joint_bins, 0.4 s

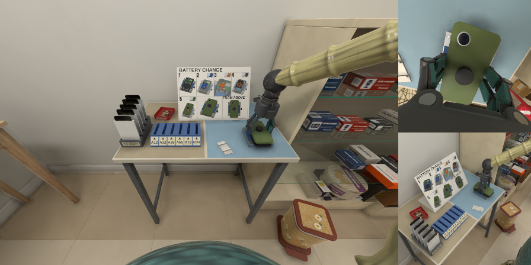R joints 160 37 9 117 -48 -56 34, 626 -365 57, 0 0 -100, -12 -99 0, 79. Torso joints 457. Base. Camera 135 -11 467, 77 -10 -63, -12 -99 0

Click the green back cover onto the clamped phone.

124 127 126 129 126 134 129 149 128 128 128 128
